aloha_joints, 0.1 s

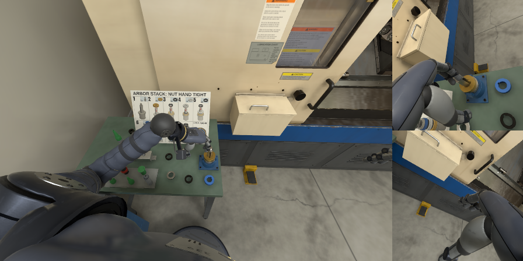R joints 5 67 19 130 71 -89 22, 422 -358 345, 0 0 -100, 98 17 0, 96, tips 15 -12 123, 21 106 124, 4 106 125, -13 107 122, -28 104 102. L joints 14 37 -23 132 45 -84 2, 414 142 192, 1 0 -100, -71 71 -1, 58, tips 15 -11 124, 24 -84 126, 7 -84 125, -10 -40 66, -21 -39 60. Torso joints 852. Base. Head 22 50. Camera 121 30 699, 60 24 -77, 37 -93 0
[0.253, 0.647, -0.405, 2.304, 0.793, -1.463, 0.043, 0.61, 0.015, -0.011, 0.124, 0.024, -0.084, 0.126, 0.007, -0.084, 0.125, -0.010, -0.040, 0.066, -0.021, -0.039, 0.060, 0.092, 1.177, 0.325, 2.275, 1.241, -1.545, 0.388, 1.00, 0.015, -0.012, 0.123, 0.021, 0.106, 0.124, 0.004, 0.106, 0.125, -0.013, 0.107, 0.122, -0.028, 0.104, 0.102, 0.852, 0.000, 0.000, 0.000, 0.383, 0.872]

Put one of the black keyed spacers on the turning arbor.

[0.143, 0.790, -0.330, 2.336, 1.027, -1.361, -0.197, 0.61, 0.015, -0.010, 0.124, 0.024, -0.084, 0.126, 0.007, -0.084, 0.125, -0.010, -0.040, 0.066, -0.021, -0.039, 0.060, 0.093, 1.178, 0.325, 2.276, 1.240, -1.546, 0.389, 1.00, 0.015, -0.012, 0.123, 0.021, 0.106, 0.124, 0.004, 0.106, 0.125, -0.013, 0.107, 0.122, -0.028, 0.104, 0.102, 0.852, 0.000, 0.000, 0.000, 0.383, 0.872]
